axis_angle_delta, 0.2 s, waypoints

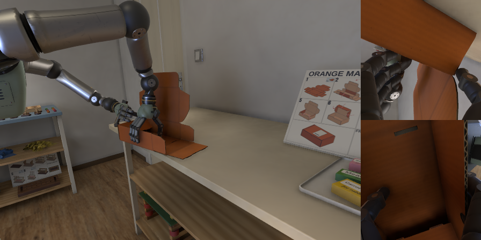R 515 -46 29, -17 -1 -98, -98 -1 17, 100, tips 0 -61 143, 23 53 147, 0 56 147, -23 57 146. L 545 120 89, 22 -95 -21, 89 29 -35, 89, tips 0 67 141, 23 -45 148, 0 -40 146, -23 -40 146. Base. Camera 127 -892 326, 54 81 -24, 82 -57 -7

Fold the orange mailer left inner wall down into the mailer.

right position: -0.2 -0.2 -0.8; rotation: -0.16 0.98 -0.15 2.6; gripper: 8.4; thumb: 0.0 0.5 0.2; index: 0.0 0.0 0.0; middle: 0.0 -0.1 0.0; ring: 0.0 -0.4 0.1
left position: -0.6 0.8 -1.5; rotation: 0.08 0.04 1.00 7.5; gripper: 8.2; thumb: 0.0 -0.8 0.5; index: 0.0 0.9 0.0; middle: 0.0 0.0 0.0; ring: 0.0 0.0 0.0
base: 0.0 0.0 0.0
